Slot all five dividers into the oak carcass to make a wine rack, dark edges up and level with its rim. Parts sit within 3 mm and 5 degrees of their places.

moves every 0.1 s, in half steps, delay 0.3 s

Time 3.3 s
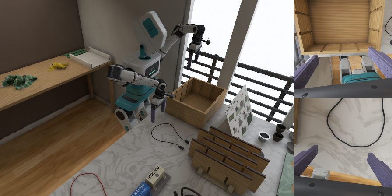C536 R527727502500600500447500415128e460632483 L588657567500600500447500415128e568612636

hold
R500494500 L500494500
R500480500e500482500 L500480500e500482500
R500464500e500464500 L500464500e500464500
R500454500e500456500 L500454500e500456498
R500452500e498456502 L500452500e500458498
R500456500e500458500 L500456500e500458498
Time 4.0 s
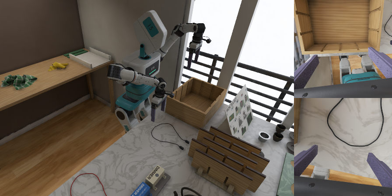C536 R527724502500600500447500415128e459630483 L588654567500600500447500415128e567611636

R500468500e504460498 L500468500e500458504
R500486500e506476497 L500486500e502474504
hold
hold
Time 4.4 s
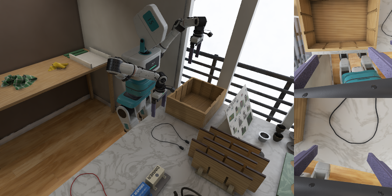C536 R527713502500600500447500415128e459620483 L588644567500600500447500415128e567601636

hold
hold
R500482500
R500462500
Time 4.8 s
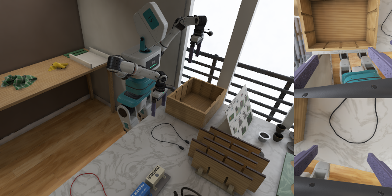C536 R527713502500600500448500415128e460617483 L588643567500600500447500415128e568598636

R500440500
R500426502
R500438500
R500460500
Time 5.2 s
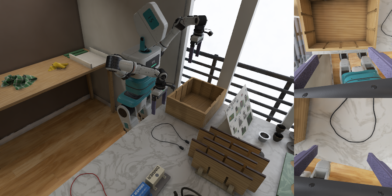C536 R527707502500600500447500415128e458617483 L588643567500600500447500415128e568598636

R498482500
R500494500
hold
hold
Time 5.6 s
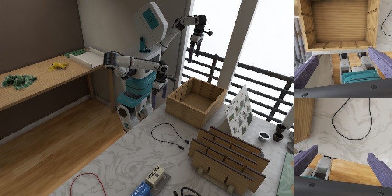C536 R527696502500600500447500415128e455614486 L588643567500600500447500415128e568598636

hold
B500500497
B500500491
B500500484
B500500477
R498500498 B500500470
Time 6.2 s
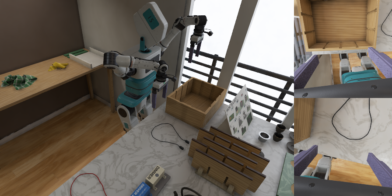C536 R527695502500600500447500415128e454614486 L588643567500600500447500415128e568598636

B500500464
B500500459
L500500498 B500500454
B500500448
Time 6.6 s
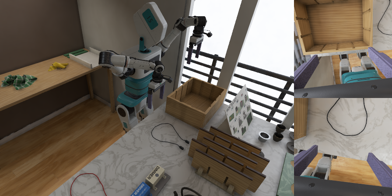C536 R520695499500600500442500419128e446614488 L585643560500600500441500419128e570598630

B500500442
R498500500 B500500438
L498498500 B500500434
B500500430
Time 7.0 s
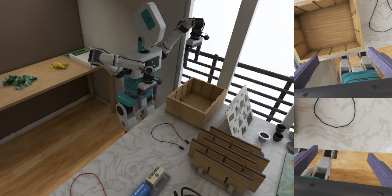C536 R504695495500600500431500428128e430614495 L578643546500600500431500428128e573598618

B500500426
B500500424
B500500421
L500500500 B500500419
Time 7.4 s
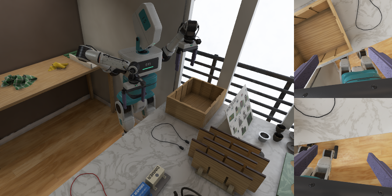C536 R485695493500600500419500441128e409614508 L566643531500600500419500441128e574598599

B500500418
B500500417
B500500417
L498500500 B500500417
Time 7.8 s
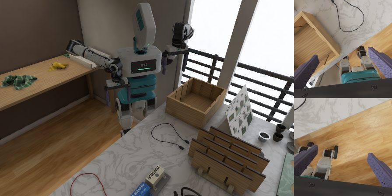C536 R459695496500600500408500462128e388614529 L547643513500600500407500462128e570598578

B500500418
L500500500 B500500419
B500500421
B500500424
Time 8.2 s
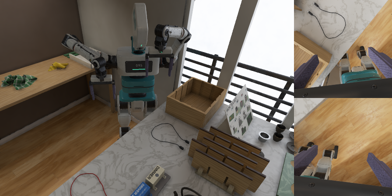C536 R432695506500600500401500487128e372614556 L522643500500600500401500487128e560598557

B500500427
B500500430
B500500433
B500500437
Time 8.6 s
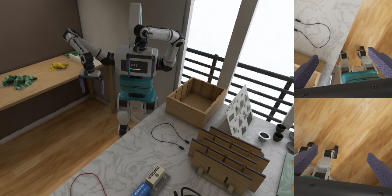C536 R408695524500600500401500514128e364614584 L492643494500600500401500515128e547598539

B500500442
B500500448
L502500500 B500500453
B500500458
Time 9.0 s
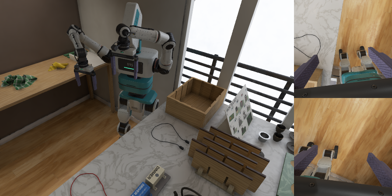C536 R393695542500600500406500535128e363614609 L469643495500600500406500535128e532598528

B500500464
R500500498 B500500471
B500500477
B500500484
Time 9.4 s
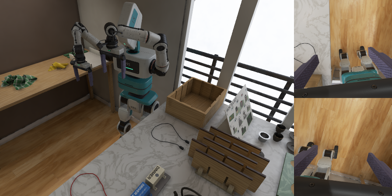C536 R385695556500600500412500548128e365614627 L453643498500600500412500548128e520598522

R502500498 L502500498 B500500490
B501500496
B509500499
R500500500 B524500500
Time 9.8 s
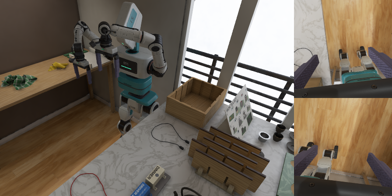C536 R381695563500600500416500554128e367614636 L445643501500600500416500555128e514598519

B539500500
B549500500
B555500499
B556500499
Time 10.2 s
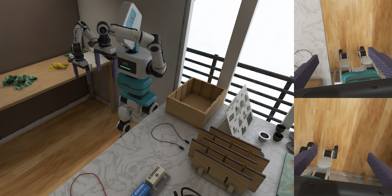C536 R379695561500600499417500555128e365614633 L443642498499600499417500555128e511598515

L500500502 B552500499
B543500500
B530500500
B515500500
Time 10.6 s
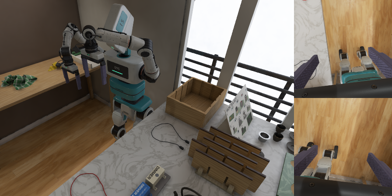C536 R366695541500600500417500555128e352614613 L429643477500600500417500555128e498598495

hold
B499500504
B499500508
B500500512
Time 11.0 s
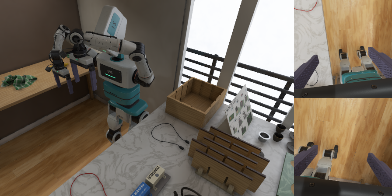C536 R358695528500600500417500555128e344614601 L421643465500600500417500555128e490598483

B500500516
B500500520
B501500524
L502500500 B501500527
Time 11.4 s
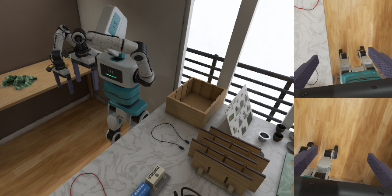C536 R359695527500600500415500553128e344614599 L424643465500600500416500554128e493598485

B500500531
B500500535
R502500500 B500500539
B500500542
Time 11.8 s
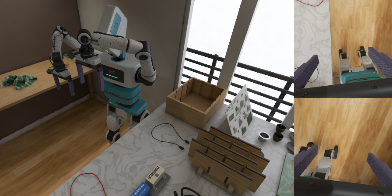C536 R362695521500600500412500548128e342614591 L430643463500600500413500548128e499598487

B500500545
B500500549
B500500552
L502500500 B500500555
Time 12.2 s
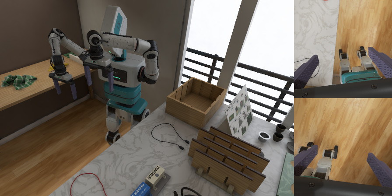C536 R369695508500600500407500537128e340613576 L444643460500600500407500537128e508598492

B500500558
B500500561
B500500564
B500500566
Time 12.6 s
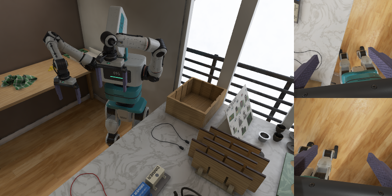C536 R380695494500600500402500521128e341613557 L461643459500600500402500522128e520598500

B500500569
B500500571
B500500573
R502498500 B500500575
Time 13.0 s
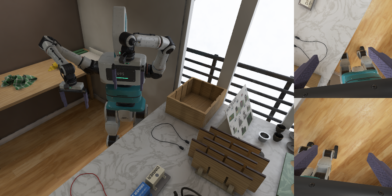C536 R396695480500600500400500502128e345613534 L483643461500600500400500502128e532598513

B500500578
R500500500 B500500579
B500500580
B500500582
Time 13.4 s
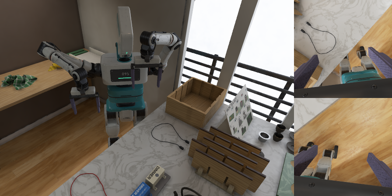C536 R417695468500600500402500479128e356613509 L506643469500600500402500480128e543598531

B500500583
B500500584
B500500585
B500500585
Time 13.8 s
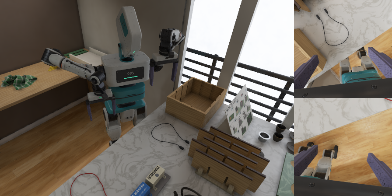C536 R444695460500600500410500456128e374613485 L530643483500600500410500456128e550598552

B500500586
B500500586
B500500586
B500500586
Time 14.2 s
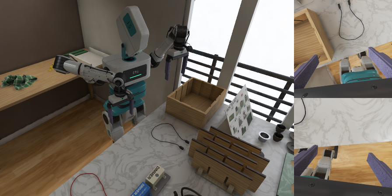C536 R469695459500600500423500437128e399613465 L547643501500600500423500437128e551598576

B500500586
B500500585
B500500585
B500500584
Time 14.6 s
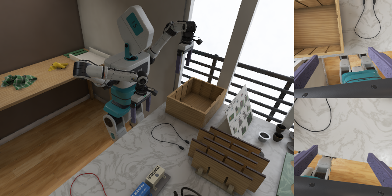C536 R501695466500600500445500417128e429613452 L564643530500600500445500417128e546598599

B500500583
B500500582
B500500580
B500500579
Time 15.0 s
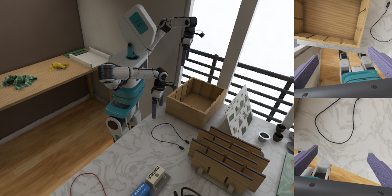C536 R526695480500600500468500405128e460613448 L570643558500600500468500405128e535598620

B500500577
B500500575
B500500573
B500500571
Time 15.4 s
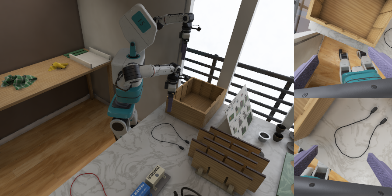C536 R546695499500600500493500400128e490613451 L570643585500600500493500400128e520598637

B500500569
B500500567
B500500564
B500500561
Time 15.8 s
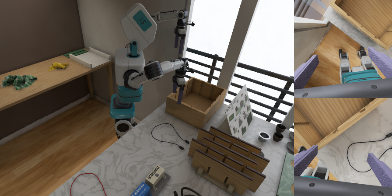C536 R560695520500600500516500401128e516613461 L563643609500600500515500401128e503598649

B500500558
B500500555
B500500551
B500500548
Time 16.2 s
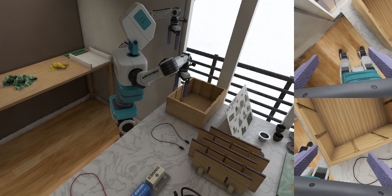C536 R567695538500600500533500406128e536613474 L554643627500600500533500405128e486598655

B500500545
B500500542
B500500539
B500500535
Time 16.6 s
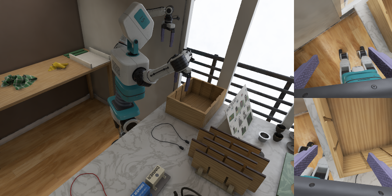C536 R570695556500600500548500412128e550613487 L543643641500600500548500412128e472598658

R500500498 L502500500 B500500531
B500500527
B500500524
B500500520
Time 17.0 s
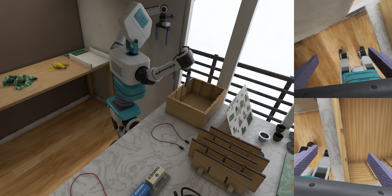C536 R571695571500600500560500420128e559613499 L532643652500600500560500420128e461598659

B500500516
L500500498 B500500512
B500500508
hold
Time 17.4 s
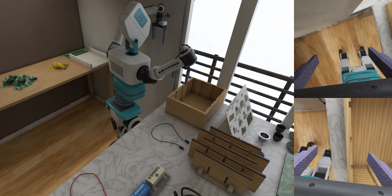C536 R570695580500600500566500425128e564613506 L526643657500600500565500424128e454598659

hold
R500500496500500500460
R502500482500504498460
R506502459500510498460
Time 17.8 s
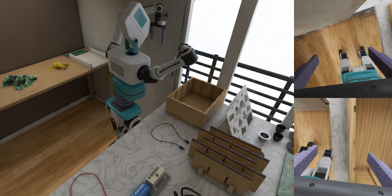C536 R570695582500600500568500426128e566613509 L524643659500600500567500426128e452598658

R508502427500516496500
R511502402497522494500
R512502390497524494460
R510504394497522494460
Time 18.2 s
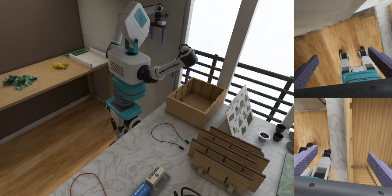C536 R570695578501600500565500424128e565615504 L524643659500600500567500426128e452598658

R508504427496516496463
R506502459496510498500
R503500473496506498500
R501500476496504498500e507544489
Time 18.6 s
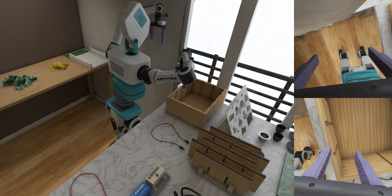C536 R573696556505600500551498414050e561634481 L524643659500600500567500426128e452598658

R503502473498506498500e507550493
R503502473498506498500e501540492
R501500476498506498500e497530490
R502500478e487508487
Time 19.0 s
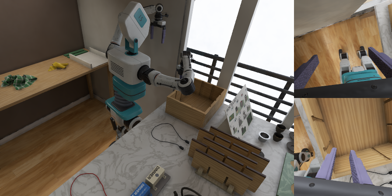C536 R574696549506600499546496412034e562647477 L524643659500600500567500426128e452598658

R502500480498504498500
R503502470498506498500
R506502441500512496500
R509502415500520496500
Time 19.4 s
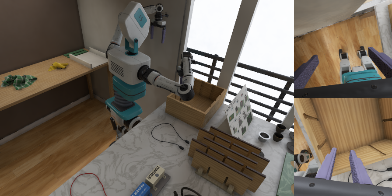C536 R574696544507600498543495410034e561653475 L524643659500600500567500426128e452598658

R509502398499522494500
R510502392499524494500
R512502390499524494500
R512502388497524494500
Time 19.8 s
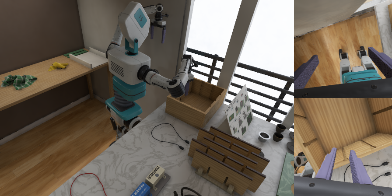C536 R575697531509600496534493406034e542641465 L524643659500600500567500426128e452598658

R511502386495524494500
R512502388495526492500e438534489
R514502390497526492500e451542489
R516502390497524494500e459524496
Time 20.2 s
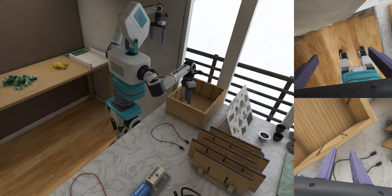C536 R578697507512599495516493402034e516639459 L524643659500600500567500426128e452598658

R525502395497524494500e477522496
R537502401497524492500e503532494
R554504409497524492500e523522493
R567504416497524492500e540508496
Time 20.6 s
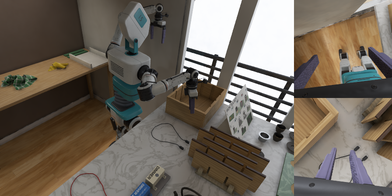C536 R581698483516598491497492400034e503645457 L524643659500600500567500426128e452598658

R578502421499526492500
R584502424499524490500
R589504428499524490500
R589504428499524490500
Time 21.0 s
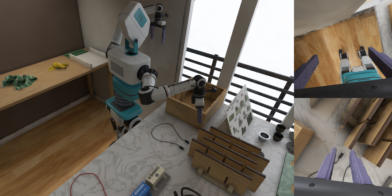C536 R591699462519598488478493403034e507650456 L524643659500600500567500426128e452598658

R591502428499524490500
R591502430499524490500
R583502434499522490500
R574502443499518490500
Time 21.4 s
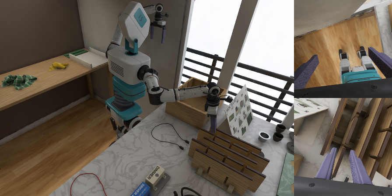C536 R609700445522596486460496408034e521650457 L524643659500600500567500426128e452598658

R554502460499514494500
R536500478498510496500
R521500492498504496500
R510500499
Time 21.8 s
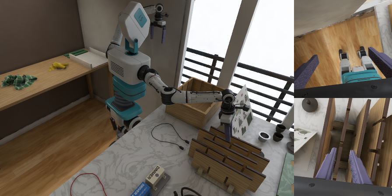C536 R625701432525595483447499415034e538651461 L524643659500600500567500426128e452598658

hold
hold
hold
hold
